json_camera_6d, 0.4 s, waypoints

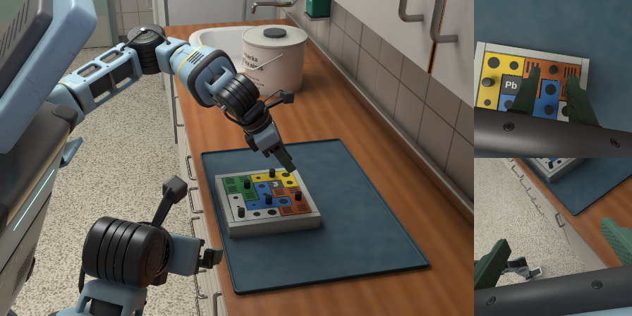R -87 133 791, 19 14 97, 96 17 -21, 110. L 116 10 1207, 55 67 49, 12 52 -85, 31. Base. Camera 785, -1 -85 -52
{"right": {"position": [-0.087, 0.133, 0.791], "rotation": [0.190, -0.977, 0.102, 0.964, 0.166, -0.207], "gripper": 0.110}, "left": {"position": [0.116, 0.010, 1.207], "rotation": [0.826, -0.526, -0.205, 0.121, 0.519, -0.846], "gripper": 0.031}, "base": [0.000, 0.000, 0.000]}

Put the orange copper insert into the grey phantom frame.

{"right": {"position": [-0.087, 0.133, 0.791], "rotation": [0.190, -0.977, 0.102, 0.964, 0.165, -0.208], "gripper": 0.110}, "left": {"position": [0.066, -0.046, 1.182], "rotation": [0.832, -0.520, -0.193, 0.125, 0.516, -0.848], "gripper": 0.031}, "base": [0.000, 0.000, 0.000]}
